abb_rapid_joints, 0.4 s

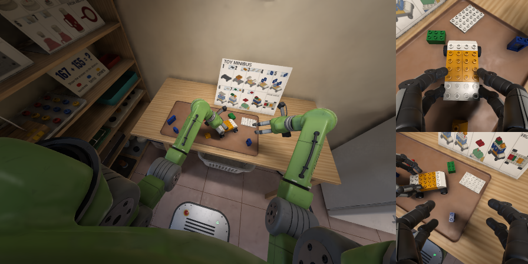R joints 11 -29 96 49 58 -109 88, 574 -199 173, 49 30 -82, 52 -86 0, 88, tips 18 -52 147, 18 51 147, -18 51 147, -18 -51 147. L joints -10 -8 62 53 51 -96 80, 601 8 67, 36 -45 -82, -77 -63 0, 46, tips 18 31 147, 18 -31 147, -18 -36 147, -18 36 147. Torso joints 668. Base. Head 15 56. Camera 101 18 703, 54 15 -83, 26 -96 0
T_ROB_R: MoveAbsJ [11.5,-28.8,96.4,49.0,57.7,-108.8,87.8], vmax, fine, tool0;
T_ROB_R: g_MoveTo 87.5;
T_ROB_R: Set_thumb [18.4,-52.1,147.0];
T_ROB_R: Set_index [18.4,51.4,147.0];
T_ROB_R: Set_middle [-18.4,51.3,147.0];
T_ROB_R: Set_ring [-18.4,-51.5,146.8];
T_ROB_L: MoveAbsJ [-10.2,-8.4,62.5,53.1,51.2,-95.5,79.9], vmax, fine, tool0;
T_ROB_L: g_MoveTo 46.1;
T_ROB_L: Set_thumb [18.4,31.1,146.6];
T_ROB_L: Set_index [18.4,-31.0,146.6];
T_ROB_L: Set_middle [-18.4,-36.3,146.7];
T_ROB_L: Set_ring [-18.4,36.5,146.9];
Set_torso [667.6];
Set_base [0.0,0.0,0.0];
Set_head [15.2,55.6];

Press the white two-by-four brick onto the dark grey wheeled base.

T_ROB_R: MoveAbsJ [11.4,-28.8,96.4,49.0,57.7,-108.8,87.8], vmax, fine, tool0;
T_ROB_R: g_MoveTo 87.9;
T_ROB_R: Set_thumb [18.4,-52.2,147.0];
T_ROB_R: Set_index [18.4,51.7,147.0];
T_ROB_R: Set_middle [-18.4,50.9,146.9];
T_ROB_R: Set_ring [-18.4,-51.8,146.8];
T_ROB_L: MoveAbsJ [-6.2,2.0,58.0,44.2,62.7,-103.8,64.9], vmax, fine, tool0;
T_ROB_L: Set_index [18.4,-30.9,146.7];
T_ROB_L: Set_middle [-18.4,4.9,132.1];
T_ROB_L: Set_ring [-18.4,-5.1,132.1];
Set_base [-0.2,0.1,0.0];
